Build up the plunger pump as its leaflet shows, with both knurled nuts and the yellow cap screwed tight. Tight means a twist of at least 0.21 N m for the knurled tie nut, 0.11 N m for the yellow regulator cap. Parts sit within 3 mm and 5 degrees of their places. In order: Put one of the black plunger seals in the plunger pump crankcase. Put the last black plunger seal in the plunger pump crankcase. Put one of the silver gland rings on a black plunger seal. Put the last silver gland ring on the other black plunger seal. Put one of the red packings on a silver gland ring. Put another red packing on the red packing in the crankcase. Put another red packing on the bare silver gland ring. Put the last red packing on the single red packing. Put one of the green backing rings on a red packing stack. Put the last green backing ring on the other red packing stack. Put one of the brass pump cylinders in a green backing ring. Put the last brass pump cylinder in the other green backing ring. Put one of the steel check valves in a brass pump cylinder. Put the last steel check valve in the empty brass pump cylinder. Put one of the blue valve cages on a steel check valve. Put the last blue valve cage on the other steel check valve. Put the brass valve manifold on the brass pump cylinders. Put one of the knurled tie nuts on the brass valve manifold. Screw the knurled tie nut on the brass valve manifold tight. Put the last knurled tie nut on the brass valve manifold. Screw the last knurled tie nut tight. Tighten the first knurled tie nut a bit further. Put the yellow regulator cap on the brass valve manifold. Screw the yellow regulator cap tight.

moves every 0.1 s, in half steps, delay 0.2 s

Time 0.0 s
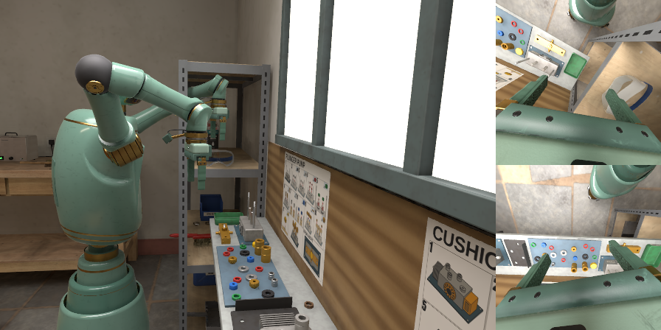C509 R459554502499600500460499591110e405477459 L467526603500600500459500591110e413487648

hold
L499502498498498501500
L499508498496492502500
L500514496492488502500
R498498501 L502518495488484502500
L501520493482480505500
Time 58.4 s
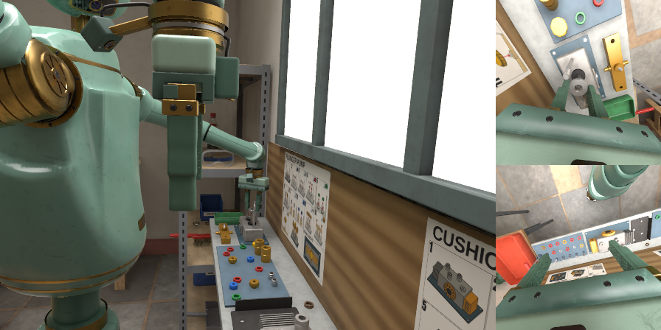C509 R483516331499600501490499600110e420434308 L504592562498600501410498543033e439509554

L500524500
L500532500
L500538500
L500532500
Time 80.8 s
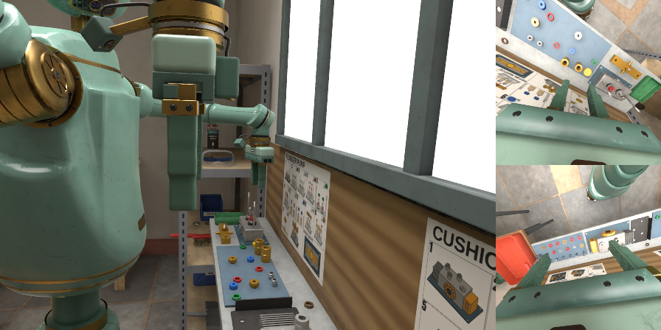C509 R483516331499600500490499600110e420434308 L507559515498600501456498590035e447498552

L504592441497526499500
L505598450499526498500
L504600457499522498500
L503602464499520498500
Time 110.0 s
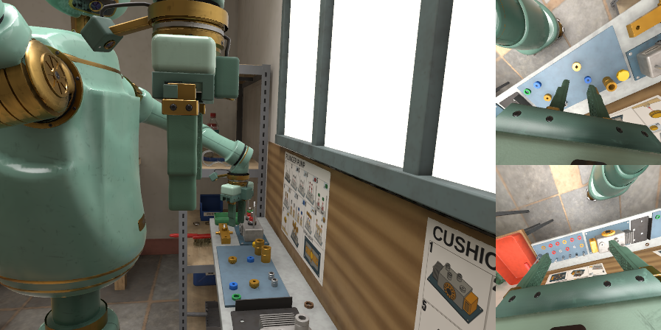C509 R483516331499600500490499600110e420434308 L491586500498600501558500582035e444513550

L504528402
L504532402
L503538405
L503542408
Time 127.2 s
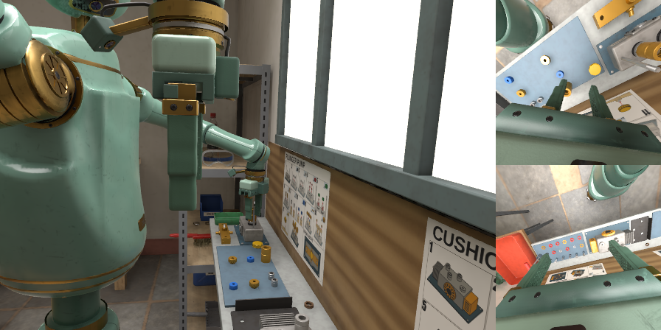C509 R483516331499600500490499600110e420434308 L505587520498600501558500582043e443510552

L542556452
L526546472499500498500
L512534489
L502518499
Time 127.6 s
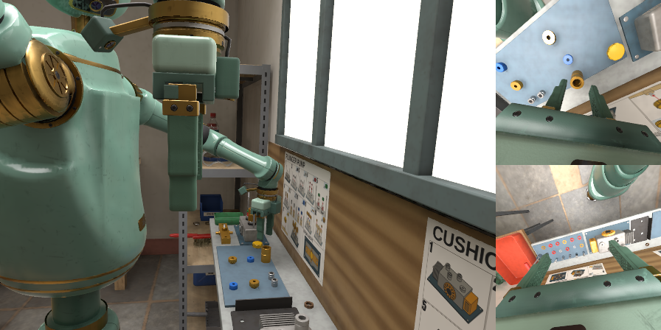C509 R484517331499600501490499600110e420434308 L514599508497600501558501582043e455518541

hold
hold
hold
L500500500
hold
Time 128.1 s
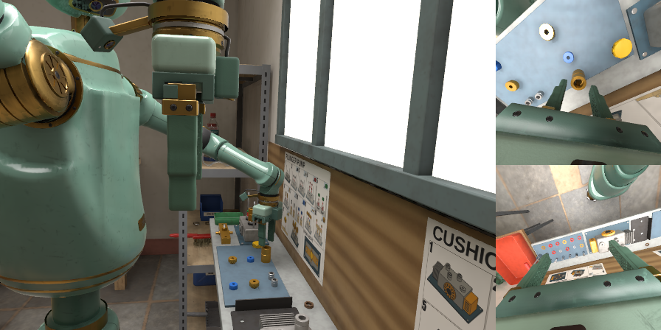C509 R483516331499600501490499600110e420434308 L515602507498600501558500582043e456521538

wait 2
L500518500
L500536500
L500544500
L501538502
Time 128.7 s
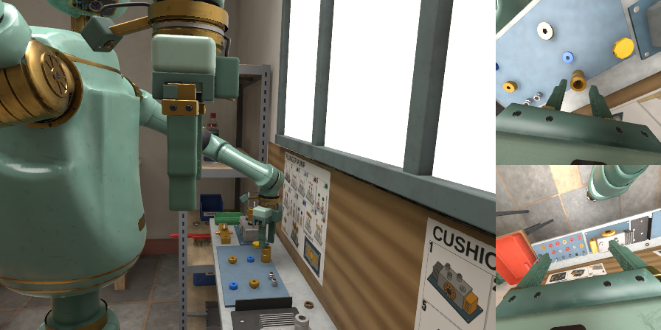C509 R483516331499600501490499600110e420434308 L515605507498600501558500582043e456521538

L498522501
hold
L500500500
hold
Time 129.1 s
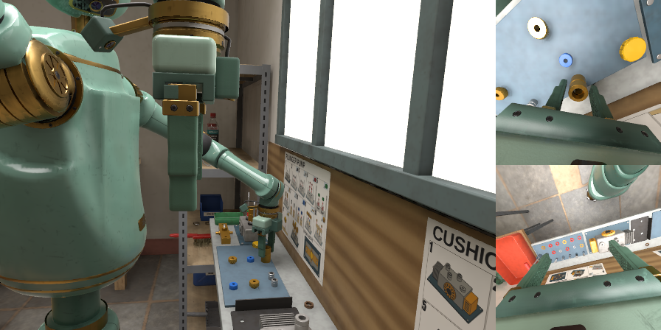C509 R484517331499600501490499600110e420434308 L515612507498600501558500582043e457525535

hold
hold
L498498501500500500460
L498498501500500500460
L500498500500500500463
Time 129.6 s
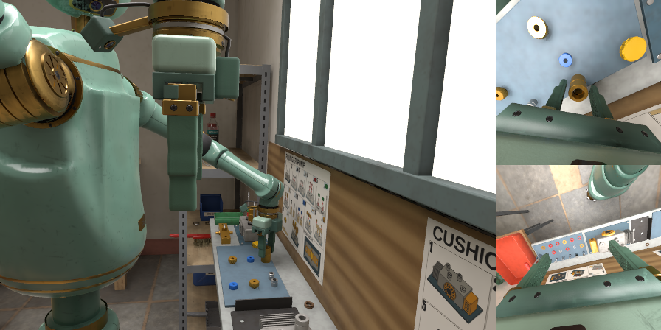C509 R483516331499600501490499600110e420434308 L515612507498600501558500582043e457525534

hold
L498488501
L497470504
L490452519
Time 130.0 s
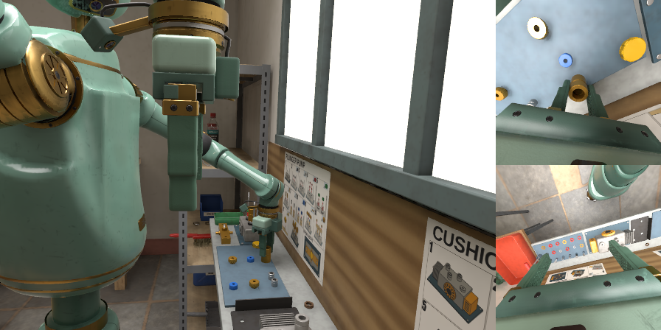C509 R484517331499600501490499600110e420434308 L515612508498600501558500582031e457525535

L475438538
L462436557
L455440568
L451448574
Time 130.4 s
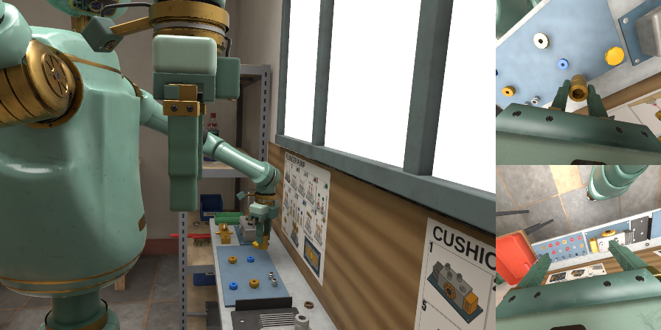C509 R484517331499600501490499600110e420434308 L512601513499600501558500582031e453520541

L450452577
L454456579
L457460585501502502500
L463464588
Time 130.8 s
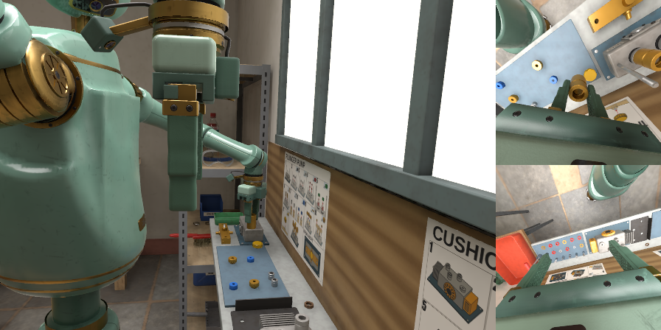C509 R484517331499600501490499600110e420434308 L502590529499600501558500582031e440511552

L471466590
L481470595500500500500
L491476598
L507484596500502500500
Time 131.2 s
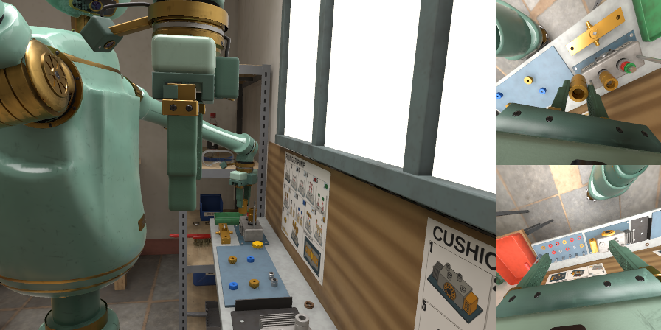C509 R483516331499600501490499600110e420434308 L494582549498600501558500581031e429504558

L524490596
L535502581
L536516558
L527524533
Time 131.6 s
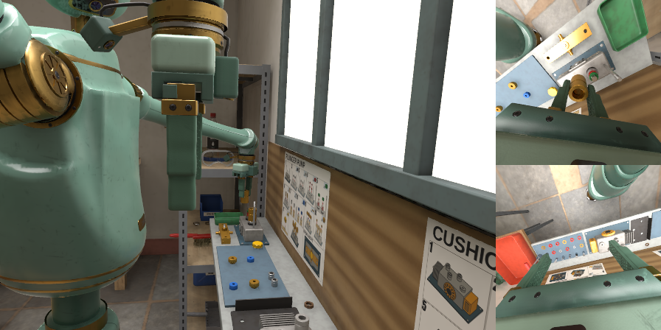C509 R483516331499600501490499600110e420434308 L497579570498600500559502581031e429503559

L511524512
L501518502e507502496
L499508498
hold
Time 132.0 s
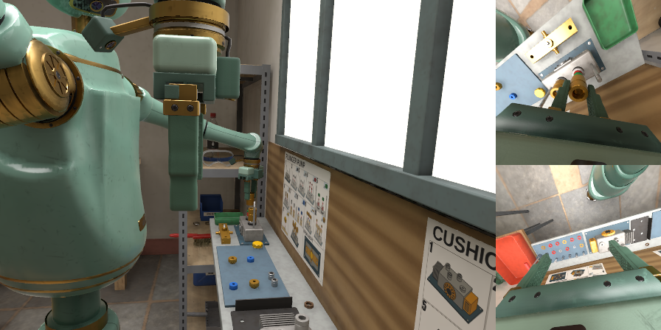C509 R484516331499600501490499599110e420434308 L501584576498600500559501581031e436508555

hold
hold
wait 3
L502504499
L502512499
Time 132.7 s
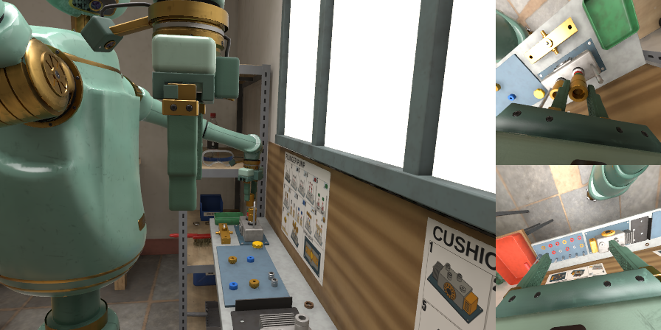C509 R483516331499600501490499600110e420434308 L501585576498600501559501581031e437507555

L502516499
L500516500
L500516500
L499518498
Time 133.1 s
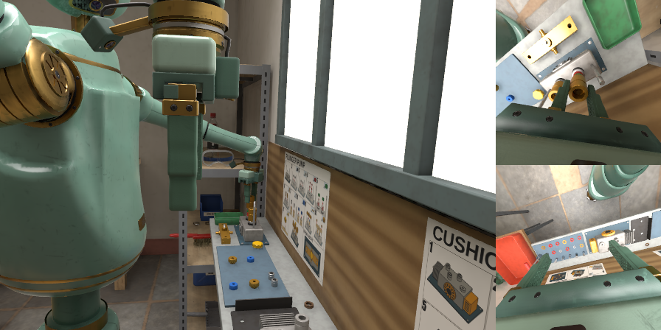C509 R484516331499600501490499600110e420434308 L502588576498600501559501581031e438508554

L499520498
L498520501
L500520500
L502518499
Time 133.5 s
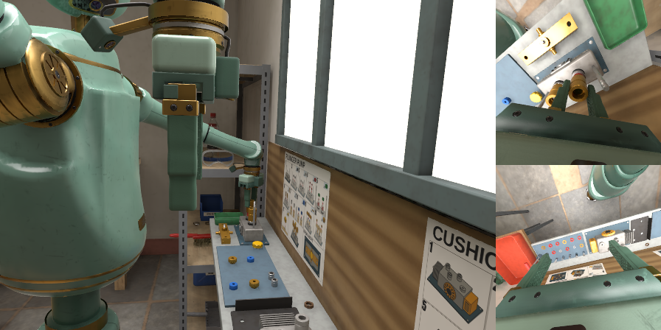C509 R483516331499600501490499600110e420434308 L501592576498600501559501581031e439511553

L500510500
hold
hold
hold
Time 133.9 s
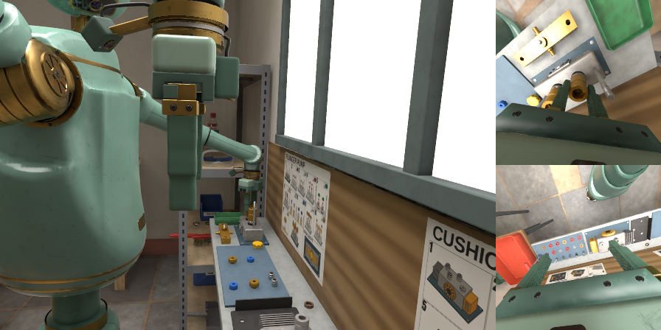C509 R483516331499600501490499599110e420434308 L501596576498600501559501581031e440513552

L500500500500500500510
hold
hold
hold
L498488501
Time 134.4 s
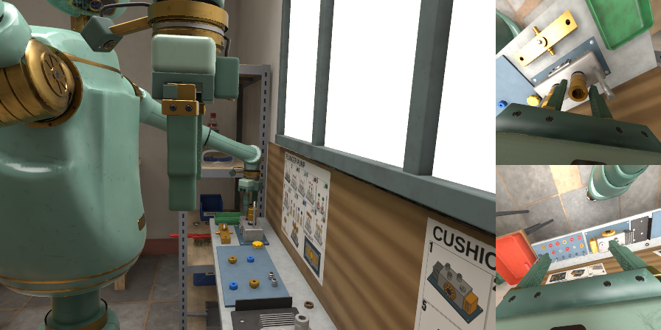C509 R483516331499600501490499600110e420434308 L502596576498600501559501581041e440513552

L498466501
L500440496
L500416487
L503414467
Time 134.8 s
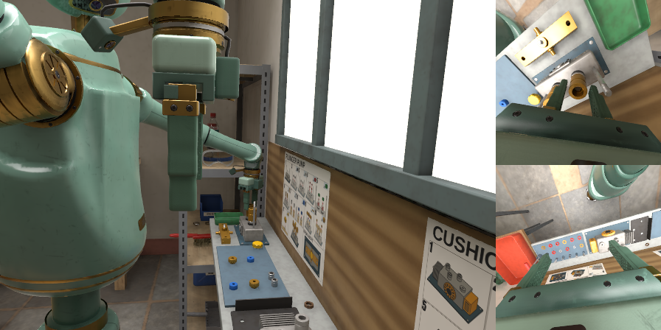C509 R484517331499600501490499600110e420434308 L501593576498600501559501581041e439511553

L509430436
L514458413
L515484401
L516506394498498501500e521500493
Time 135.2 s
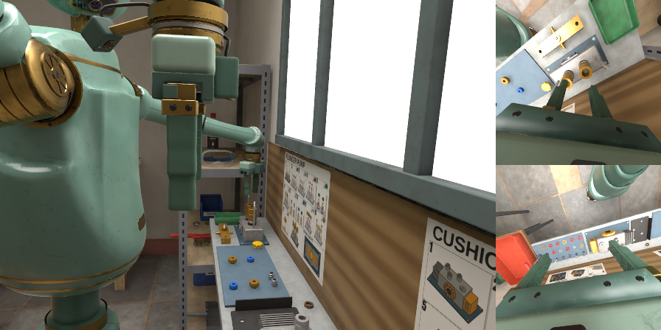C509 R483516331499600501490499600110e420434308 L503576568498600501559500581041e434504557

L517518393
L516526394
L515530397
L515532397
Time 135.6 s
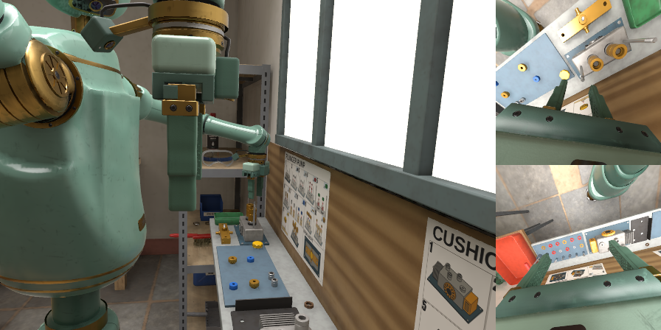C509 R483517331499600501490499600110e420434308 L506576546498600501558500581041e438504556

L516536398
L515538401
L517538400
L515540401500498500500
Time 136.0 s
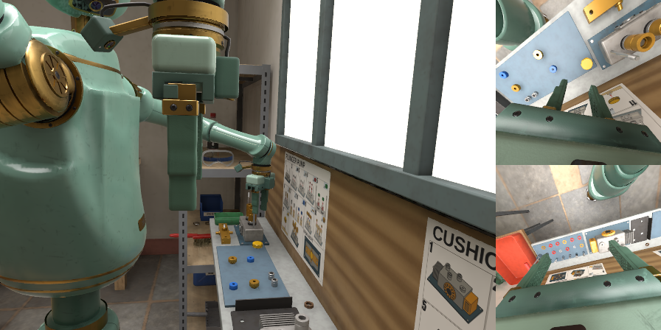C509 R483516331499600500490499600110e420434308 L510583524498600501558500581041e446509550

L514542404
L516544403
L517544405
L514548408
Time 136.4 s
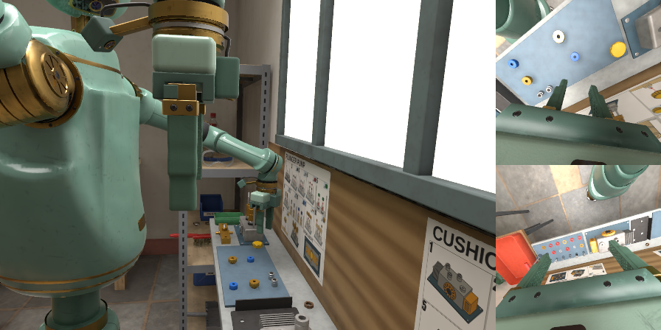C509 R483516331499600500490499600110e420434308 L513592502498600501558500582041e457516540

L513552418
L511550440
L504542470
L501526493
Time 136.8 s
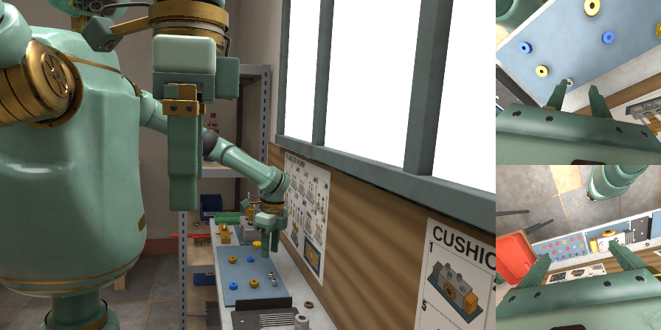C509 R484517331499600501490499600110e420434308 L517603482498600501558500582041e465524526

L498512501
hold
hold
hold
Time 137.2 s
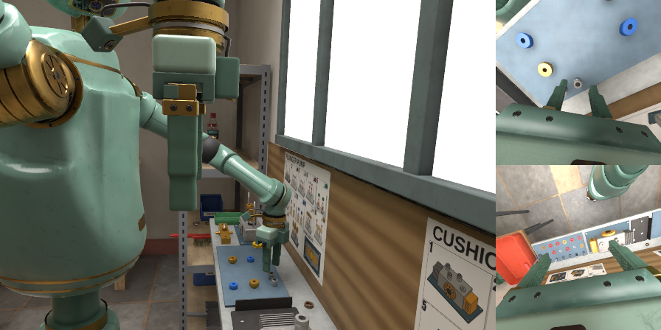C509 R483516331499600501490499600110e420434308 L517610478498600501558500582041e466528521

hold
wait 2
L502510499500500500488
L503520496
L501522497
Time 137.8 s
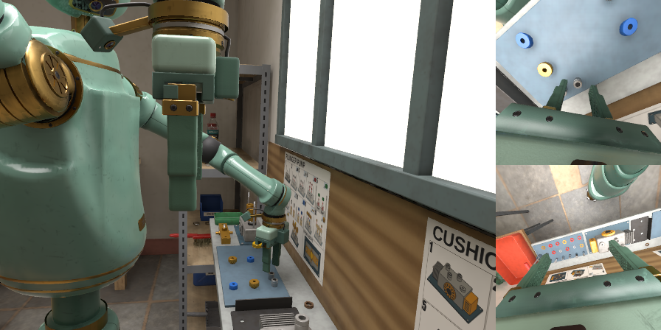C509 R483516331499600501490499600110e420434308 L517610479498600501558500582036e466528521

L499520498
L500512500
hold
hold
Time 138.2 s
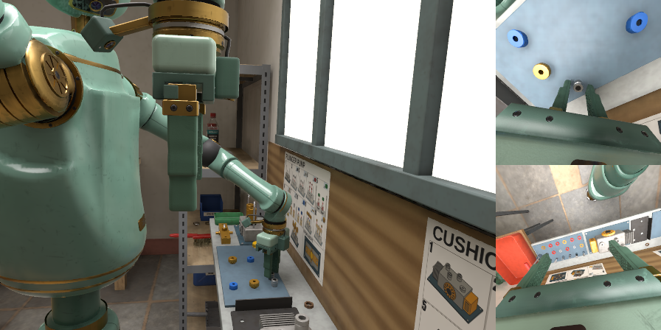C509 R484517331499600501490499600110e420434308 L517615478498600501558500582029e466530518

hold
hold
L500500500500500500471
hold
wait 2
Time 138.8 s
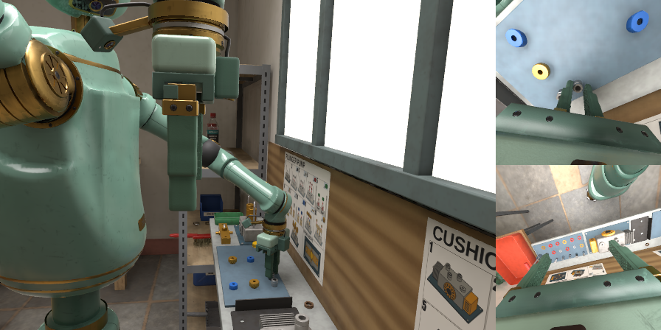C509 R483516331499600501490499600110e420434308 L518615478498600501558500582017e466530518

L497488504
L495470507
L488456525
L476450552e479464562
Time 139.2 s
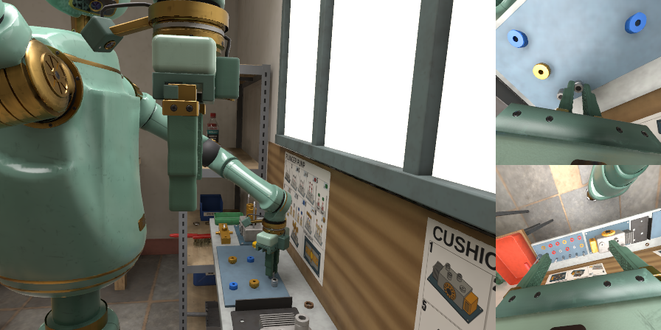C509 R484517331499600501490499600110e420434308 L517613479498600501558500582016e466530519

L466450575
L457456585
L457462589
L458466591
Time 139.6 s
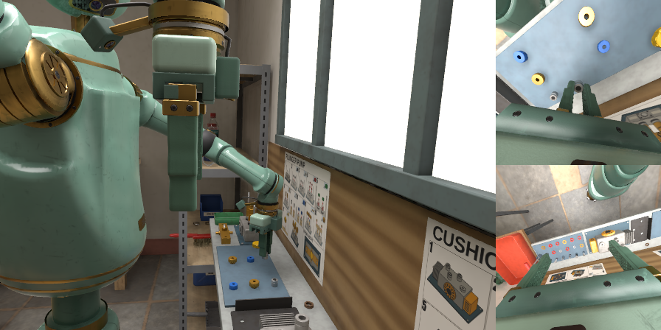C509 R484517331499600501490499600110e420434308 L512603491499600501558500582016e461523531

L460468590
L461468592
L464470594
L467472595
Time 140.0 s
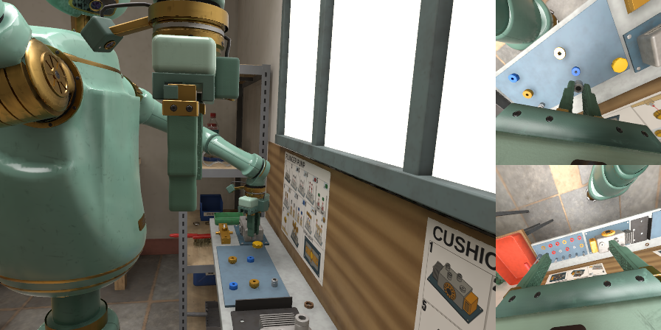C509 R483517331499600501490499600110e420434308 L503595510499600501558500582016e449516546

L472472595500502500500
L476472595
L482472598
L488474600
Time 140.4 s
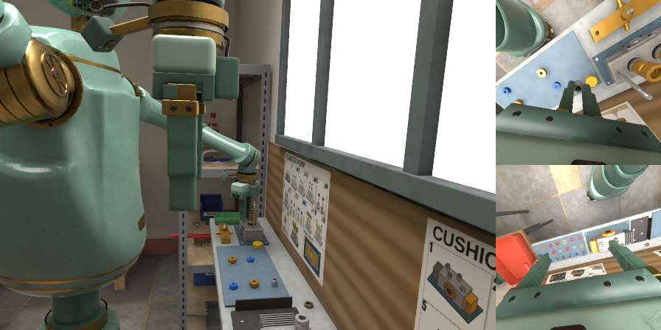C509 R483516331499600501490499600110e420434308 L496589531498600501559500581016e436509555

L495476600
L504478600
L513480600
L524482599
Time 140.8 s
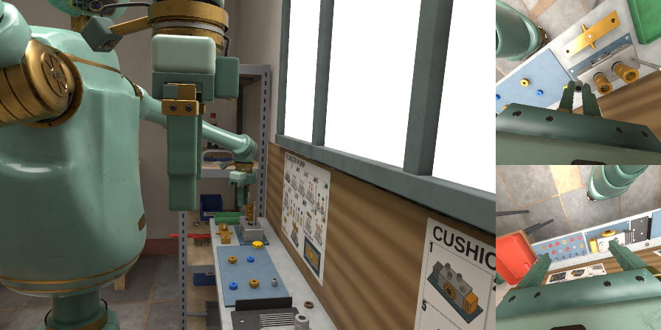C509 R483516331499600501490499600110e420434308 L495583556498600500559501581016e428504559

L529494587
L531506565
L524516540
L510522515
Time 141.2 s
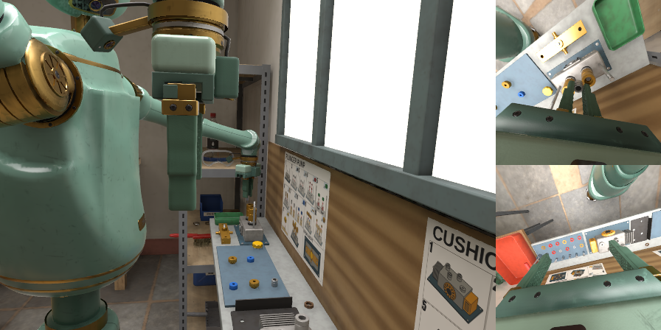C509 R483516331499600501490499600110e420434308 L499581573498600500559502581016e432505557

L501520502
L499510498
hold
hold
